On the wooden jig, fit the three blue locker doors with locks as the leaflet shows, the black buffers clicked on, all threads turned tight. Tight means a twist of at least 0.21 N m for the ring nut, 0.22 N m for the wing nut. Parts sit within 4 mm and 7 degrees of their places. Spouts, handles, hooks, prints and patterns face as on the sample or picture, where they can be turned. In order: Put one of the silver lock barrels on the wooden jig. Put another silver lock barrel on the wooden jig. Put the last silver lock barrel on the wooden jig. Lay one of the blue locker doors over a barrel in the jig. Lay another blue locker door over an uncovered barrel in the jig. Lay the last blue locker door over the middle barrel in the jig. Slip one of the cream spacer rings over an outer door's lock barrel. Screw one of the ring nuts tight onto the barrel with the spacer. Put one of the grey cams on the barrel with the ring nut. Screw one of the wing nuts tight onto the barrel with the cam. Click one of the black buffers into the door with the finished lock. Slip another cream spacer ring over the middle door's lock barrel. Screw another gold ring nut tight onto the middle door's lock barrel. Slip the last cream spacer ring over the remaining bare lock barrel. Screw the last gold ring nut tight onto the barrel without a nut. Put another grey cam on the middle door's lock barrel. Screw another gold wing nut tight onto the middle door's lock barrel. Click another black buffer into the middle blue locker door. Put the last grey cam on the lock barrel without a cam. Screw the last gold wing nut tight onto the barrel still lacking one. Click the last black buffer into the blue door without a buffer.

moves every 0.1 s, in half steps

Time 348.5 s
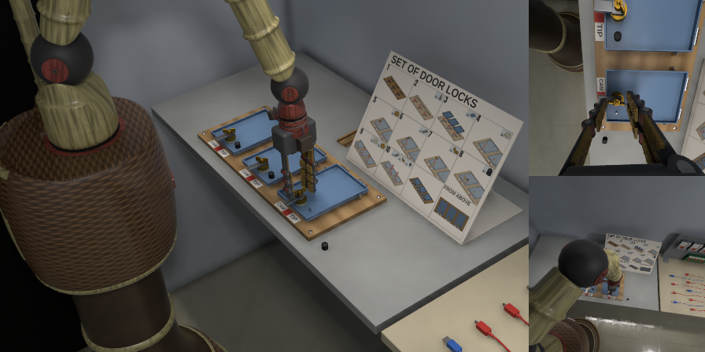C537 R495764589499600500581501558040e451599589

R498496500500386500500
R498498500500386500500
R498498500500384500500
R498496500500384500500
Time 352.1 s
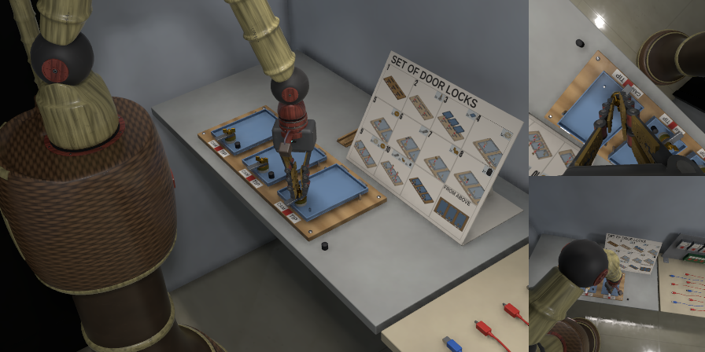C537 R495764589499600500403499522011e451600589

R498496500500616500500
R498496500500616500500
R498496500500616500500
R498496500500616500500
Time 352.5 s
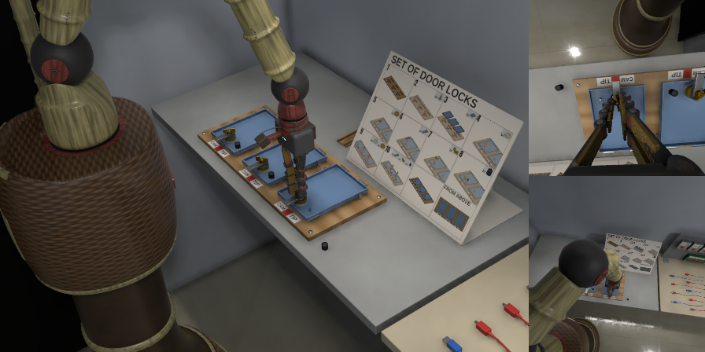C537 R495764589499600500451500587011e451600589

R498496500500616500500
R498496500500616498500
R498496500500616498500
R498496500500616500500
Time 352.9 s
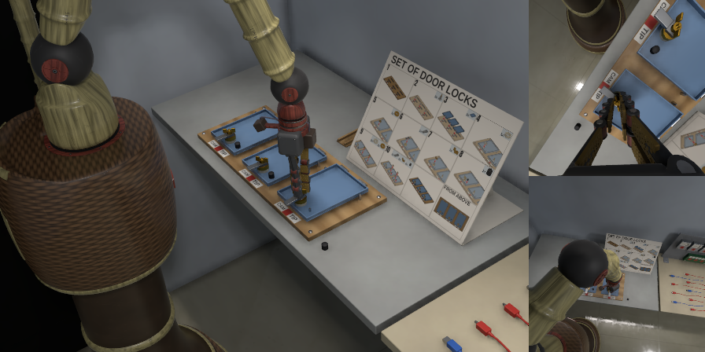C537 R495764589499600500542501591011e451600589

R498496500502616500500
R498496500500616498500
R498496500500616498500
R498496500500616500500
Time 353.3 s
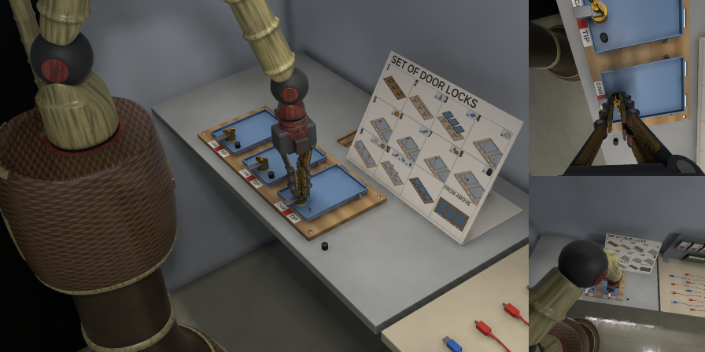C537 R495764589499600500596501529011e451600589

R498496500500616500500
R498496500500616498500
R498496500500616498500
R498496500500616500500
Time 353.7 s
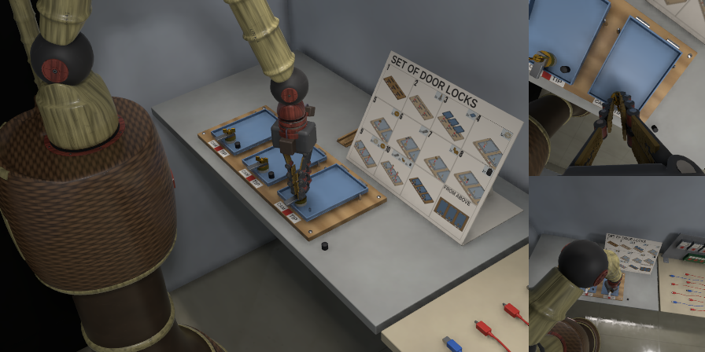C537 R495764589499600500586501449011e451600589

R498496500500616500525
R498496500500616498500
R498496500500608498529
R498496500500570500500
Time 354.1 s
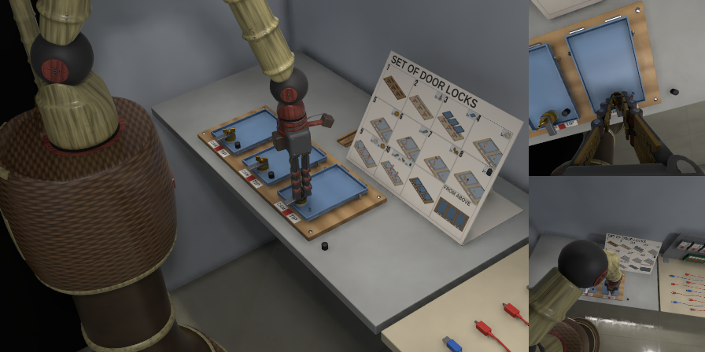C537 R495764589500600500524500403022e451600589

hold
R500498500500504500500
R498498500
hold
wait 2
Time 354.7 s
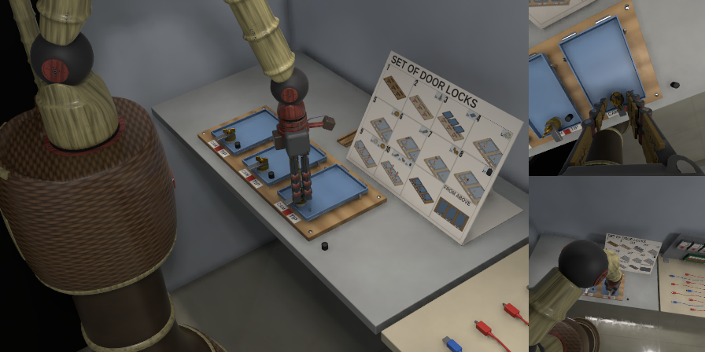C537 R495764589500600500520500402040e451600589

R498496500500454500500
R498496500500408500500
R498496500500386500500
R498496500500384500500
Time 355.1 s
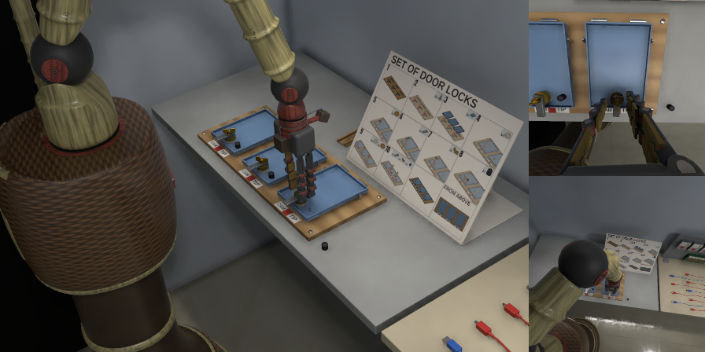C537 R495764589499600500558501418040e451600589

R498496500500384500500
R498498500500386500500
R498498500500386500500
R498498500500384498500
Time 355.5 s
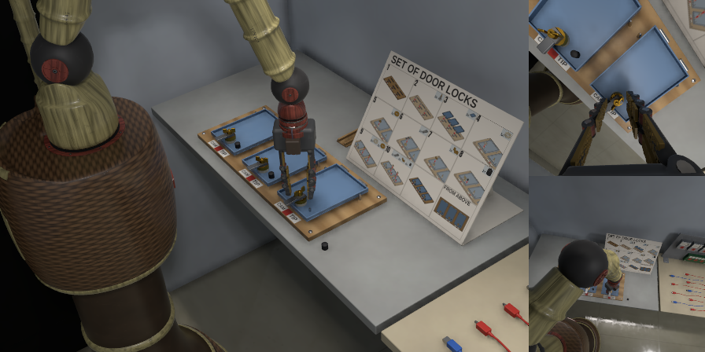C537 R495764589499600500600501498040e451600589

R498496498500384498500
R496496498500384500500
R498496500500384500500
R498498500500384500500e510502503
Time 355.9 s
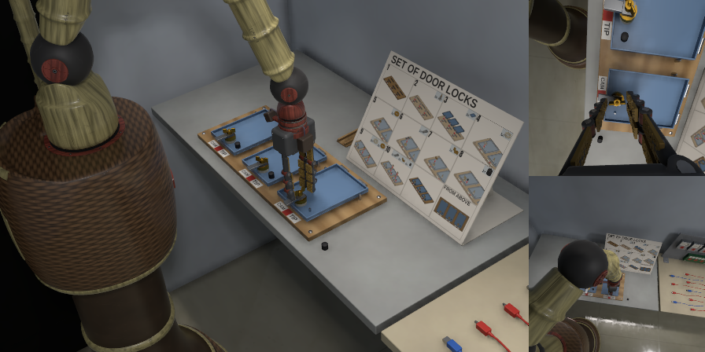C537 R495764589500600500568500574040e451600589

R498498500500384500500
R500496500500384500500
R498498500500384500500
R498496500500384498500
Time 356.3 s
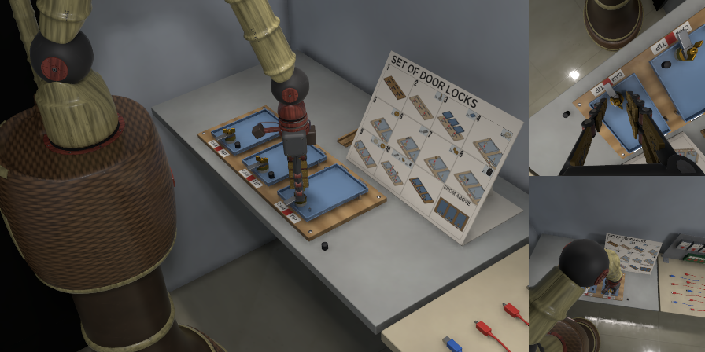C537 R495764589499600500490500600040e452600589

R498496500500386498500
R498496500498386500500
R498498500498384500500
R498498500500384500500
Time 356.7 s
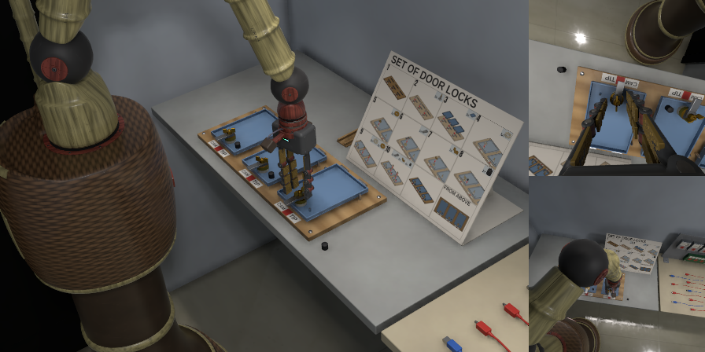C537 R495764589499600500420500560040e452600589

R498496500500384500500
R498496500500384500500
R498496500500384500500
R498498500500386500500
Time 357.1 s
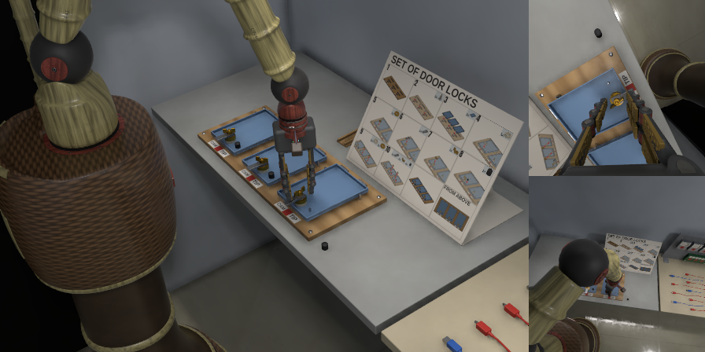C537 R495764589499600500402499480040e452599589

R498496500500386500500
R498496500500384500467
R498496500500384498500
R498498500500392500460
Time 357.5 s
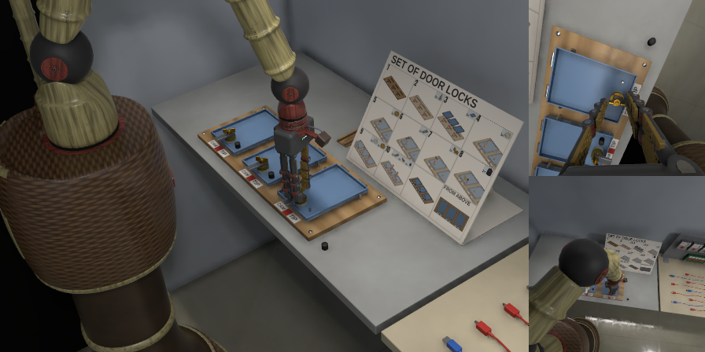C537 R495764589499600500449500414040e452599589

R496498500500430500500
R498496500
hold
hold
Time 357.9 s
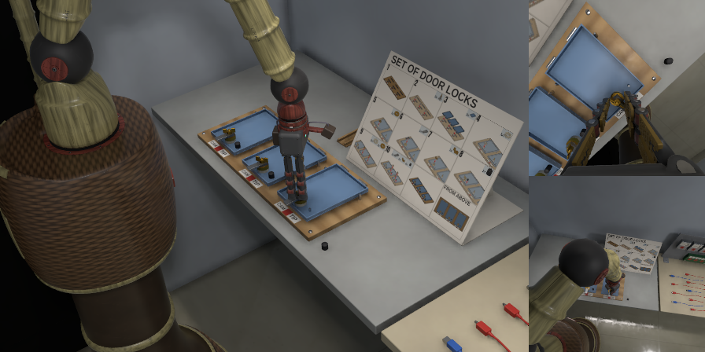C537 R495764589499600500478500403029e452599589

hold
hold
hold
hold
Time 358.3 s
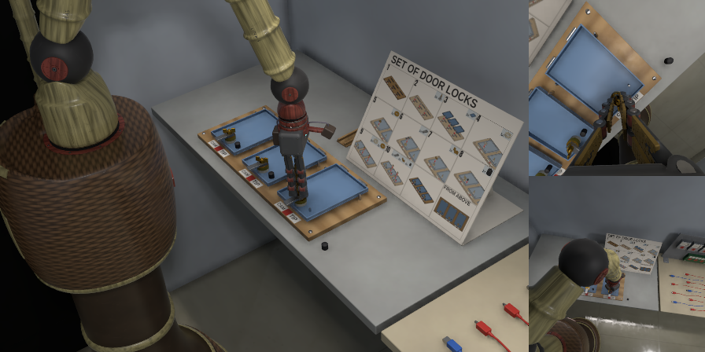C537 R495764589499600500477500403011e452599589

hold
R498496498500508500500
R498496500500546500500
R500496500500588500500
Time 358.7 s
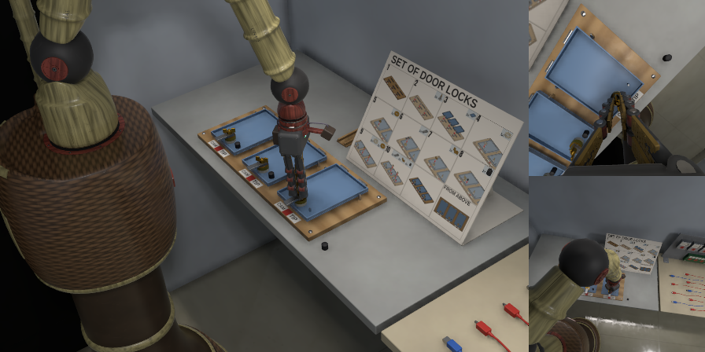C537 R495764589499600500465500406011e452599589

R500496500500610500500
R500496500500616500500
R498496500500616500500
R498496500500616500500
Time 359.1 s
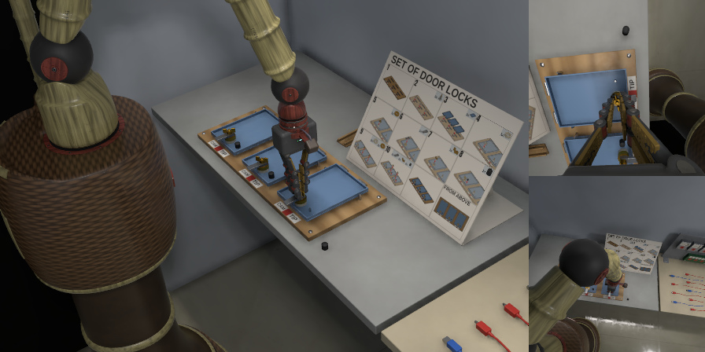C537 R495764589499600500408499461011e452600589

R498496498500616500500
R498496498500616500500
R498496498500616500500
R498496498500616500500
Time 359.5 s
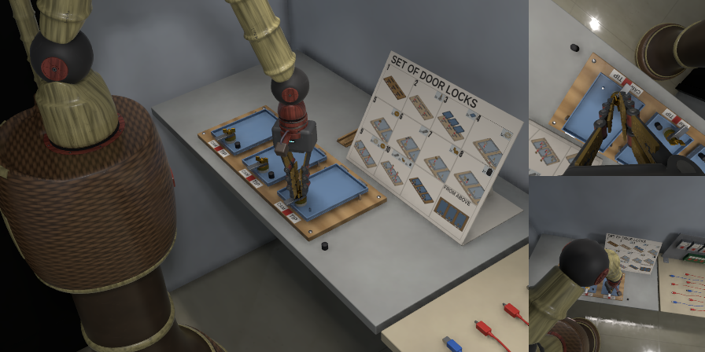C537 R495764589499600500406499533011e452599589

R498498500500616500500
R496498500500616500500
R496498500500616500500
R496498500500616500500
